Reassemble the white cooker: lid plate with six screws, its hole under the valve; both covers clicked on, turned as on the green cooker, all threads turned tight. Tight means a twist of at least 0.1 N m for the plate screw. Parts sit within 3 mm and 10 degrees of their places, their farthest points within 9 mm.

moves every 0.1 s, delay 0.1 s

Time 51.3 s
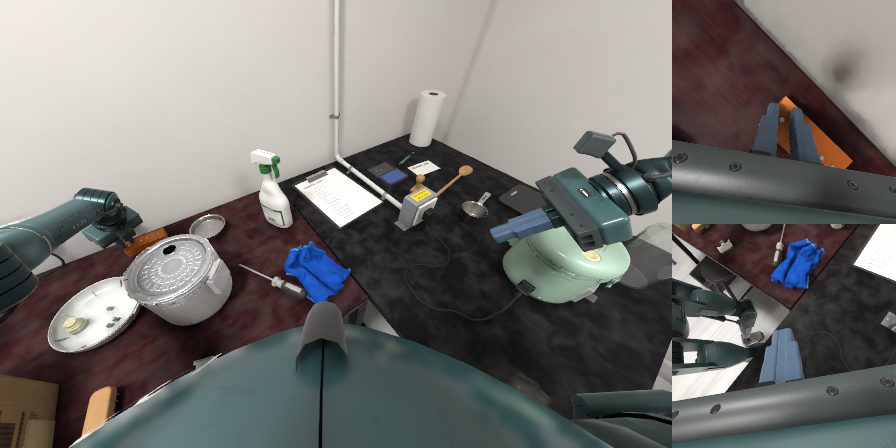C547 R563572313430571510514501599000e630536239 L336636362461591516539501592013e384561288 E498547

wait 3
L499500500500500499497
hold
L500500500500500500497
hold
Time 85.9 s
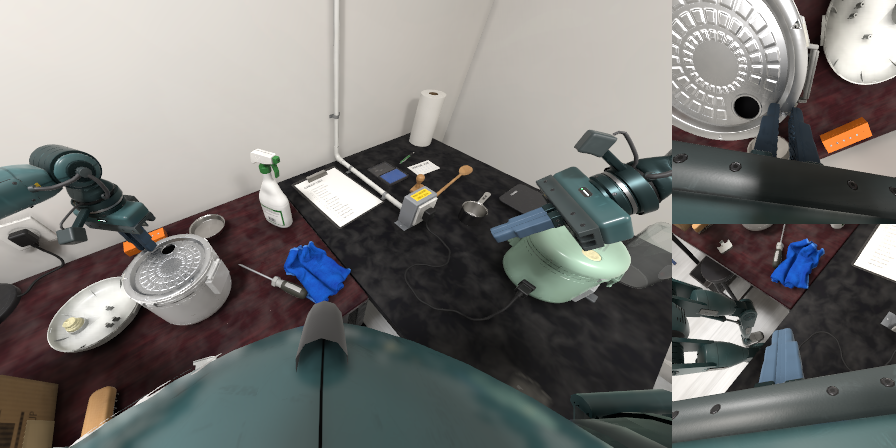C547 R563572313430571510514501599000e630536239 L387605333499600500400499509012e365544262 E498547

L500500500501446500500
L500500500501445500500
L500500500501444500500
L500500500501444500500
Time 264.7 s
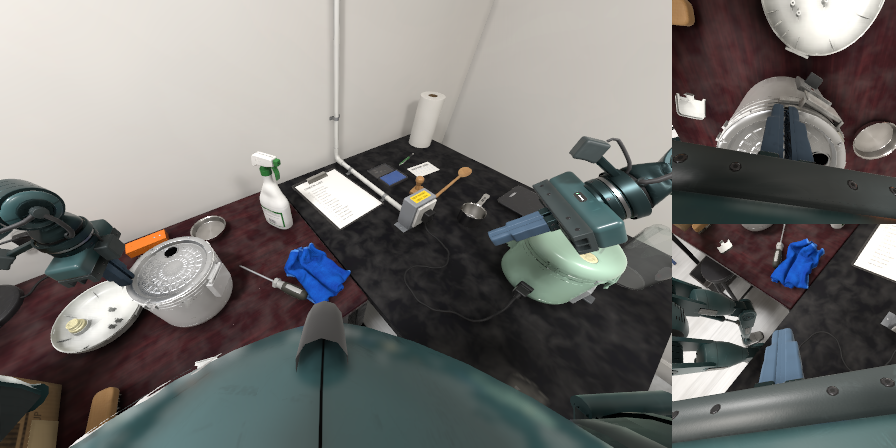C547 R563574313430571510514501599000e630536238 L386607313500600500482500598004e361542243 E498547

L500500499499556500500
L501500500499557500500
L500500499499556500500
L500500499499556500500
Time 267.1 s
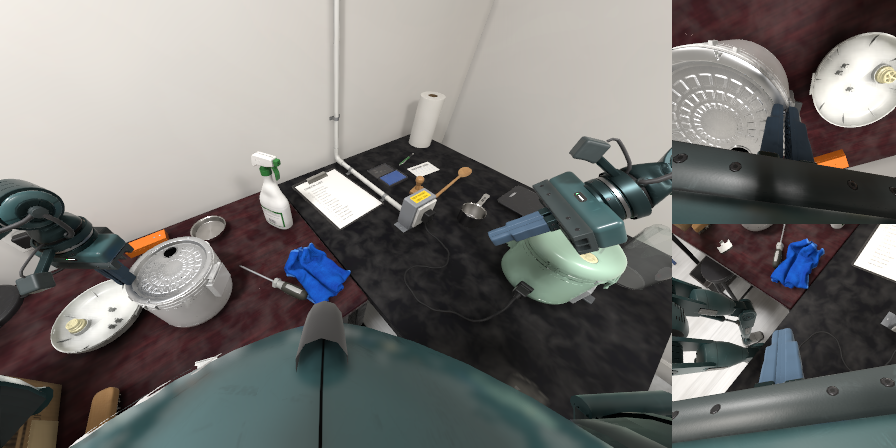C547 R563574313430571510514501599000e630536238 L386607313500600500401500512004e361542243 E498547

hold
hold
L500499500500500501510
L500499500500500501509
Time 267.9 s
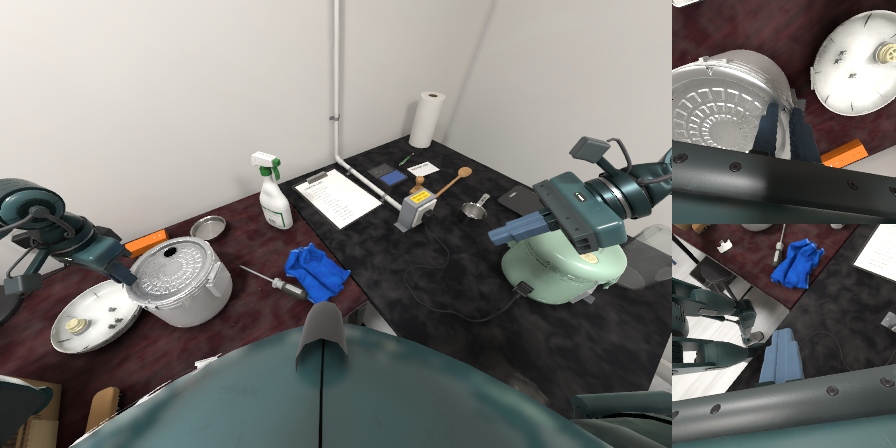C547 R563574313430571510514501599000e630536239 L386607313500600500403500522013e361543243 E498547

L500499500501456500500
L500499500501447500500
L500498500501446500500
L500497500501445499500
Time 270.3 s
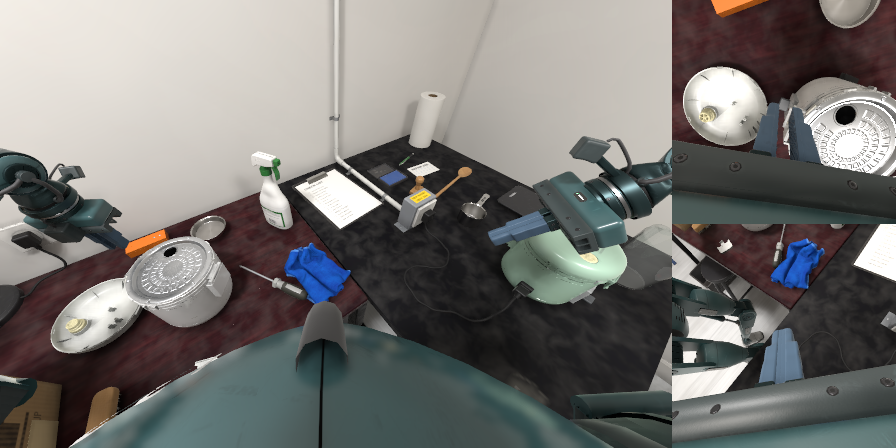C547 R563574313430571510514501599000e630536238 L375600333498599515599501511013e362547251 E498547

L485509524505483502500
L484511523505483502500
L484512522504483503500
L485513522504483504500
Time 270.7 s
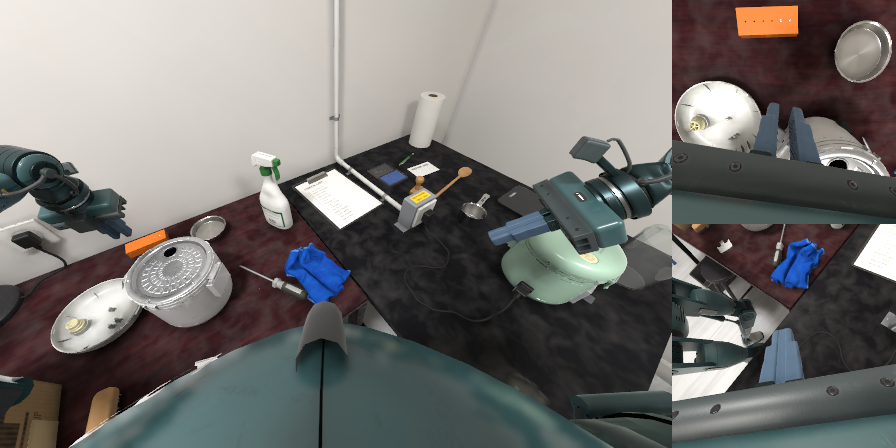C547 R563574313430571510514501599000e630536238 L368603343491597520593501537013e365552258 E498547

L485515522504482504500
L485515521504482504500
L485515520504483504500
L485515520504483504500
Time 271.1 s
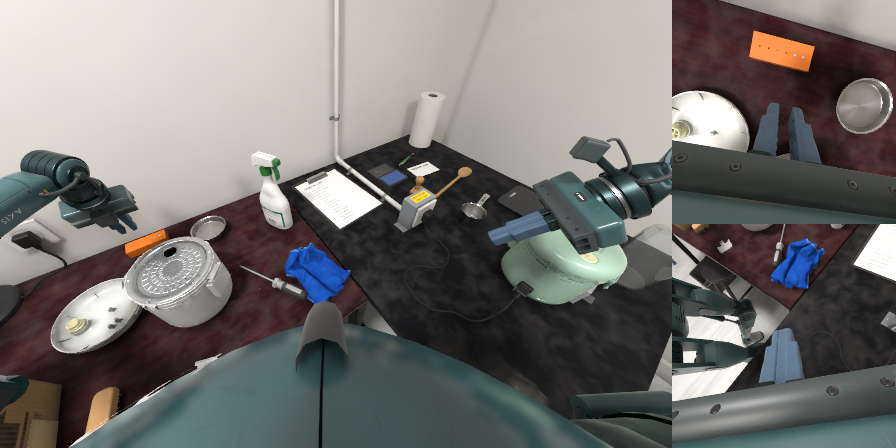C547 R563574313430571510514501599000e630536238 L362609353480596522579503561013e369558266 E498547

L485515521504483504500
L486515521504483504500
L486515520504483504500
L487515518504482504500
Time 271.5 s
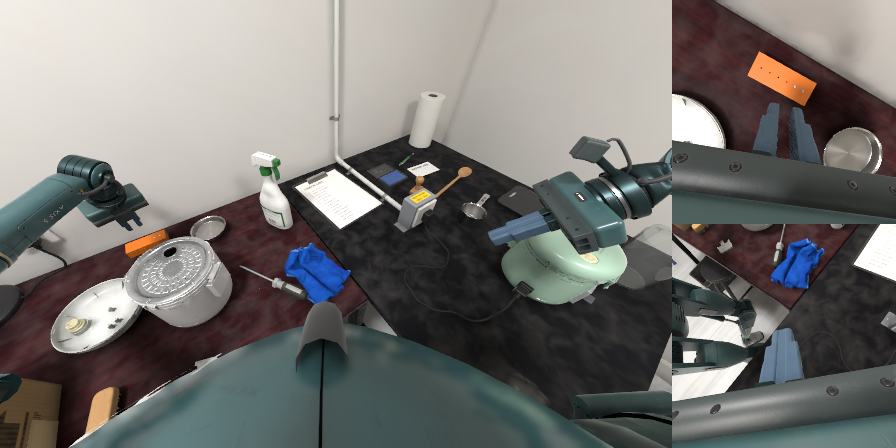C547 R563574313430571510514501599000e630536238 L355616362470593520561503579013e376562276 E498547

L488516515504483503500
L491520512503489502500
L493525510501495502500
L496529506500498501500
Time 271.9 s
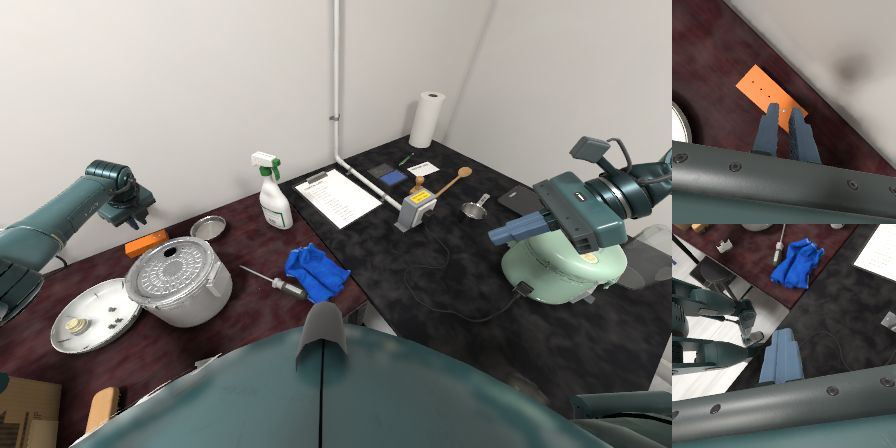C547 R563574313430571510514501599000e630536238 L350624369462591517540500591013e385565287 E498547

L499528502
L500519499
hold
hold
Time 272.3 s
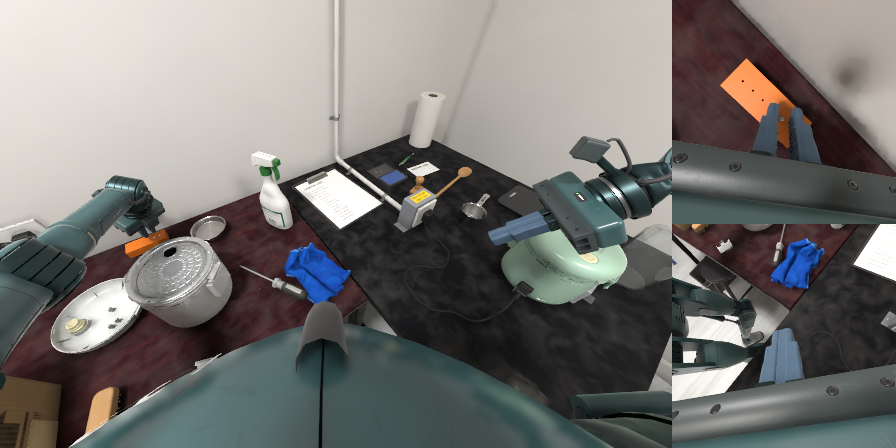C547 R563574313430571510514501599000e630536238 L349635371461591516539501592013e393567292 E498547

hold
L500501501
L500503501501500500500
L500504501
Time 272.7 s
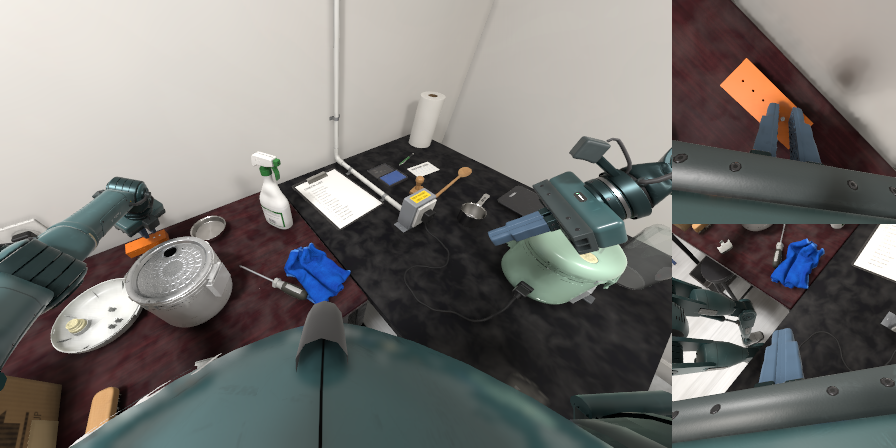C547 R563574313430571510514501599000e630536239 L349635371461590516539501592013e393567293 E498547

L500505500
L501505501
L500504501
L500503501
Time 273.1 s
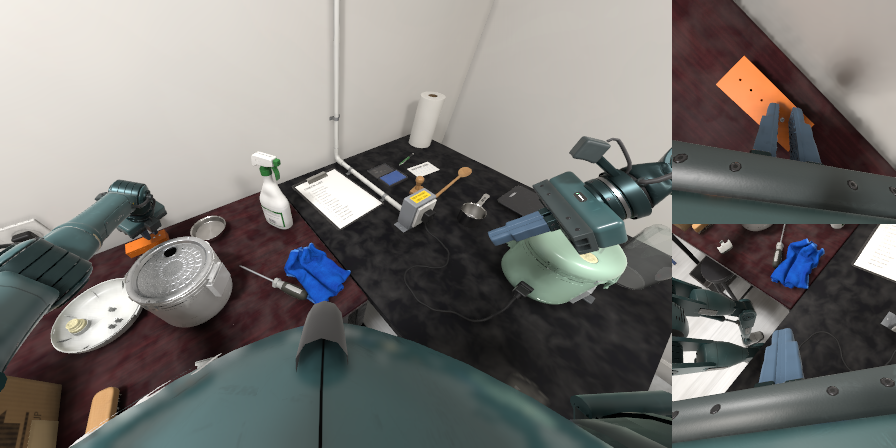C547 R563574313430571510514501599000e630536239 L349637371461590517539500592013e394567293 E498547

L500503500
L500503500
L500500500
hold
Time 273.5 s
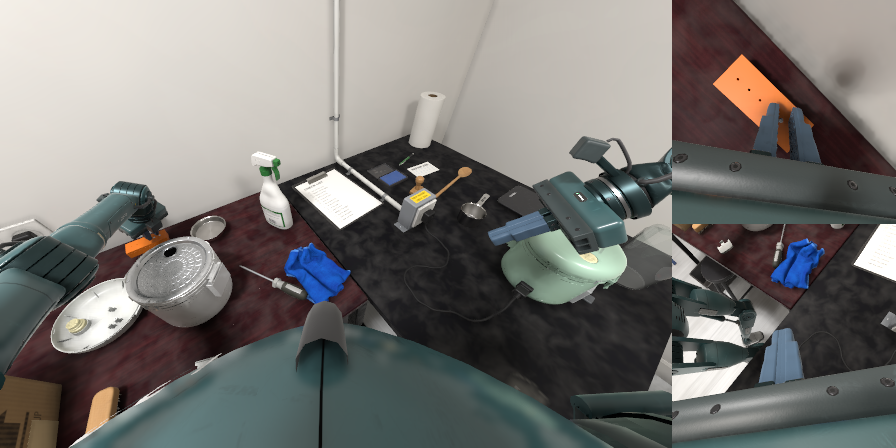C547 R563574313430571510514501599000e630536239 L349638372460590517539500592013e395567294 E498547

hold
hold
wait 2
L499500499500500500497
hold
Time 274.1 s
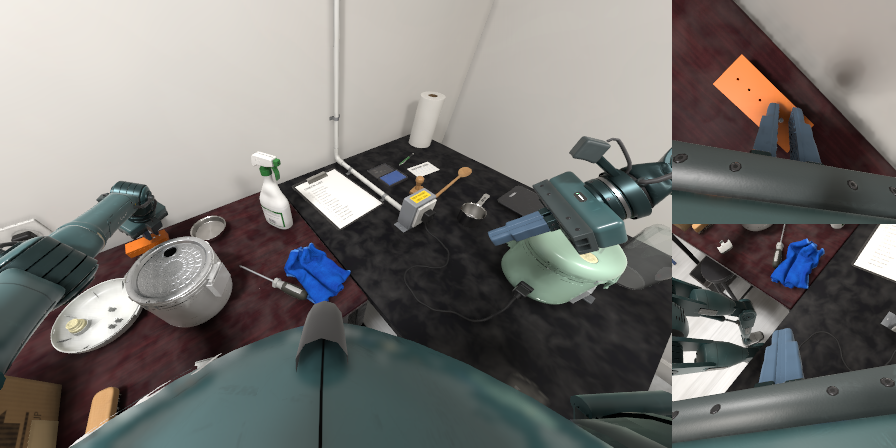C547 R563574313430571510514501599000e630536239 L349638371461590517539500592013e395567294 E498547

L500500499500500500497
L500500500500500500497
hold
L500500500500500500497
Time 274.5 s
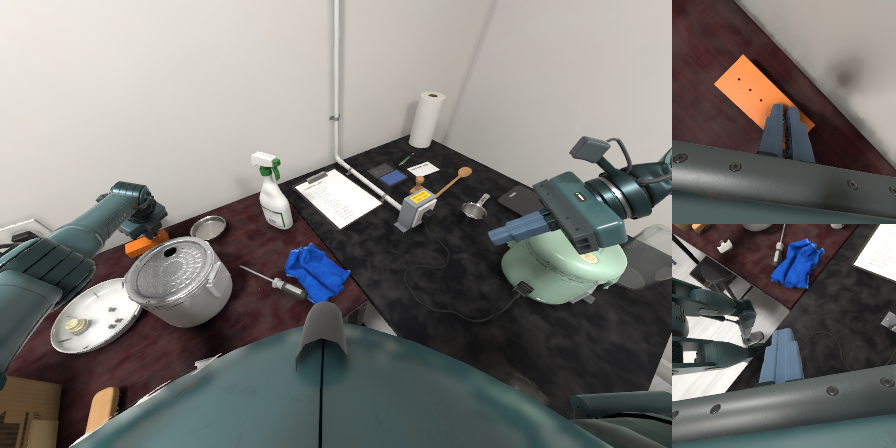C547 R563574313430571510514501599000e630536239 L349638371461590517539500592005e395568294 E498547

hold
hold
L500498500500500500507
L500496500
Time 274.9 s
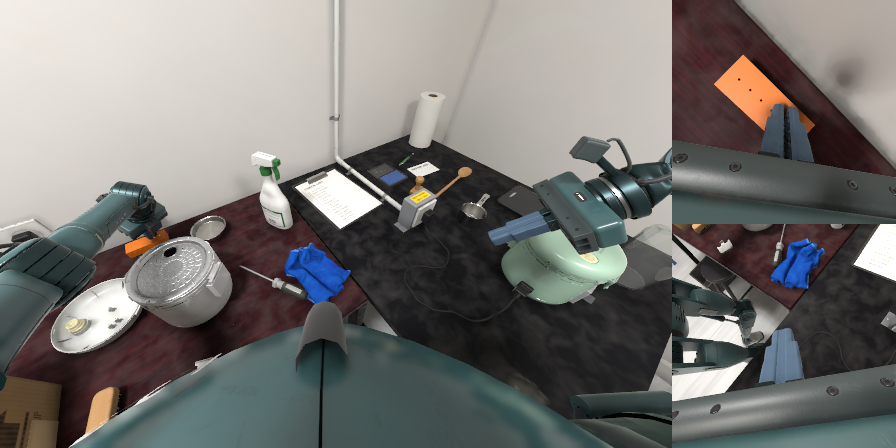C547 R563574313430571510514501599000e630536239 L349638371461590517539500592004e395568294 E498547

L500494500
L500494500
L500492500
L500490500
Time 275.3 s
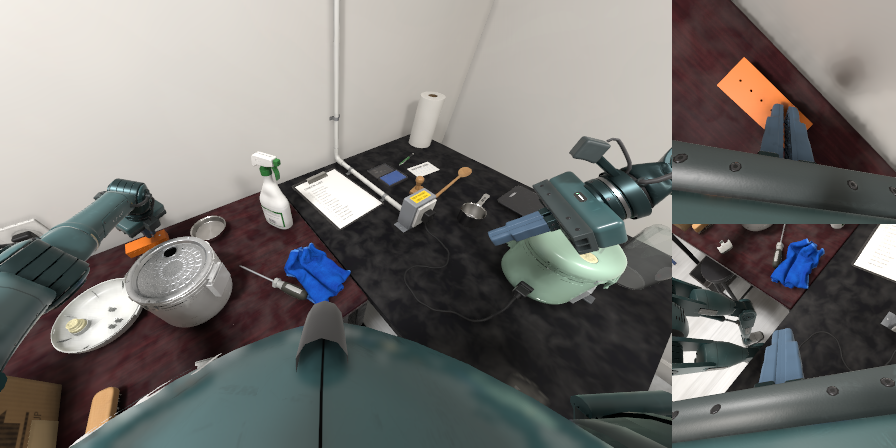C547 R563574313430571510514501599000e630536239 L349636371461590517539500592004e393567292 E498547

L500486500
L501484500500501500500
L504482494500507500500
L509481487500514500500
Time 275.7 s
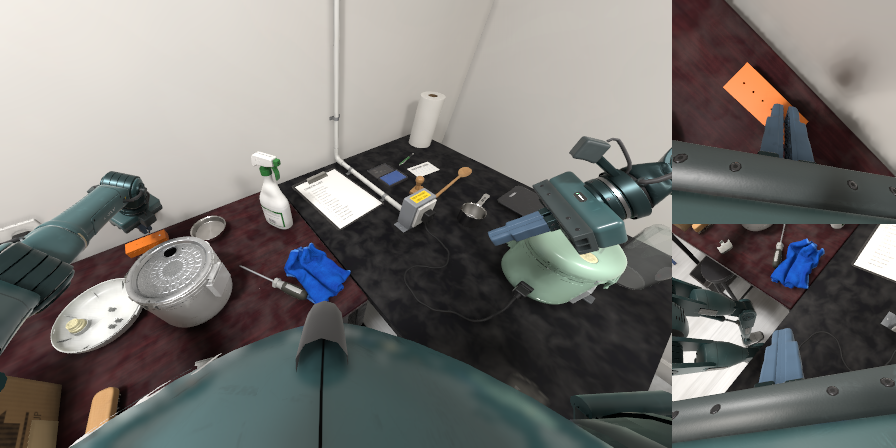C547 R563574313430571510514501599000e630536238 L349630371461590517539500592004e389566290 E498547

L511481483500518499500
L513481482500519499500
L514481482500519499500
L514480482499519500500
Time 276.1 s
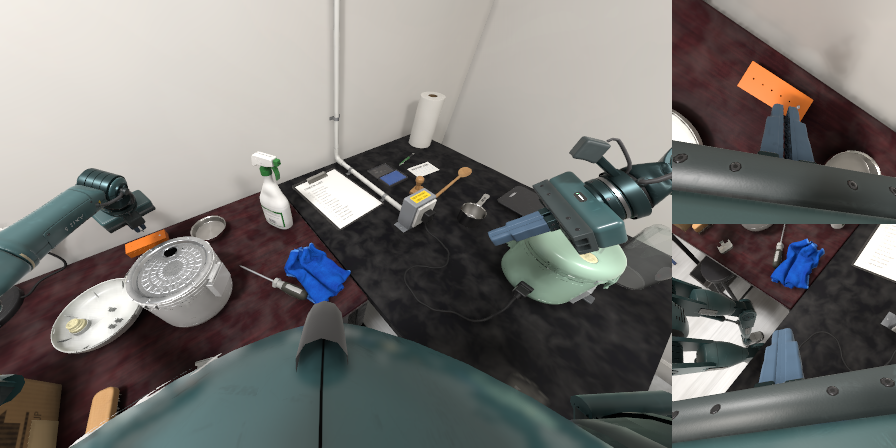C547 R563574313430571510514501599000e630536239 L354621364466590526560499580004e376564275 E498547

L513480483499519500500
L513481483500519499500
L513481483500518499500
L513481483500518500500
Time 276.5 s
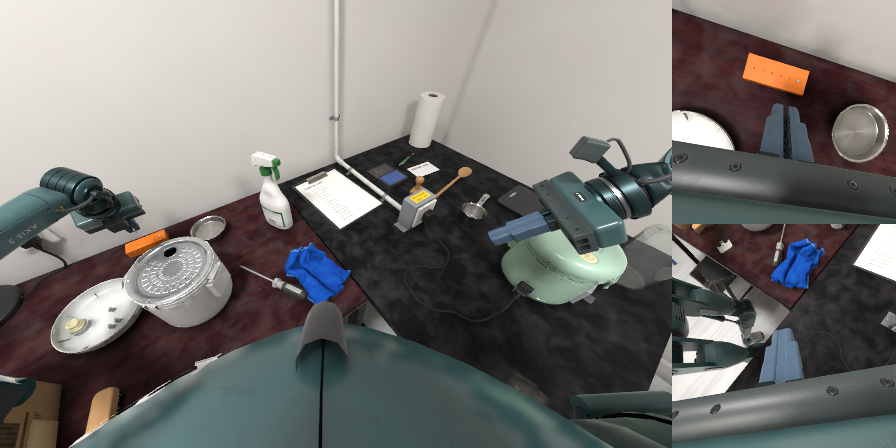C547 R563574313430571510514501599000e630536238 L359613356474590535580500560004e368558262 E498547

L513480483500519500500
L513481482499519499500
L514484481499518499500
L515487480500518500500
